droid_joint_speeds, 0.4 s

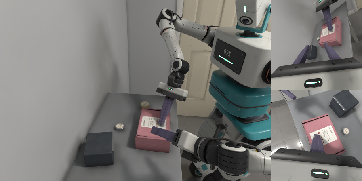R joints 112 11 -119 112 -111 45 72, 447 67 89, 38 33 -86, 66 -75 0, 0. L joints 46 78 -52 103 -40 46 -115, 501 232 175, 38 -83 -41, -77 -4 -64, 70. Torso joints 327. Base. Camera 683 709 661, -15 -84 -52, -98 19 -1

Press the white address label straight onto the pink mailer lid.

[0.12, 0.05, 0.08, 0.06, 0.16, 0.08, -0.04, 0.69, 0.00, 0.01, 0.00, 0.01, 0.00, 0.00, 0.00, 0.45, 0.000, 0.000, 0.000, 0.000]
